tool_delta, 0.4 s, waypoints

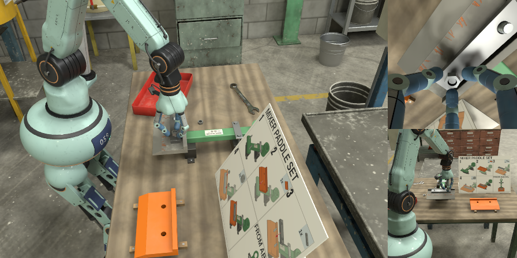R -91 660 828, 0 100 0, 96 0 27, 29, tips 0 -23 147, 20 11 147, -20 11 147. Base. Camera 783, -3 62 78, 100 4 0

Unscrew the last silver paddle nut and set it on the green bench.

R500500500499501598501t500500500i500500500m499501500
